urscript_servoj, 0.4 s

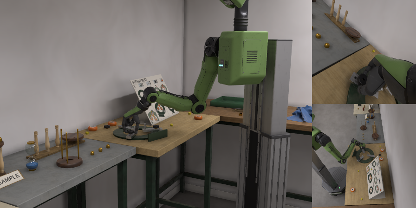R joints 2 23 109 -82 41, 479 -324 41, 0 0 -100, 82 -58 0, 22, tips 14 22 125, 15 72 125, 6 45 69, -10 42 61. Torso joints 816. Base. Camera 1032 1471 537, -35 -92 -18, -93 36 1
servoj([0.0313, 0.4015, 1.9071, -1.4225, 0.7086])
rq_move(197)
set_thumb([0.014, 0.022, 0.125])
set_index([0.015, 0.072, 0.125])
set_middle([0.006, 0.045, 0.069])
set_ring([-0.010, 0.042, 0.061])
set_torso([0.816])
set_base([0.000, 0.000, 0.0000])

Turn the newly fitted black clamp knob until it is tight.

servoj([0.0321, 0.4011, 1.9067, -1.4238, 0.7083])
rq_move(230)
set_thumb([-0.005, 0.031, 0.124])
set_index([0.034, 0.063, 0.125])
set_base([0.000, 0.000, 0.0002])
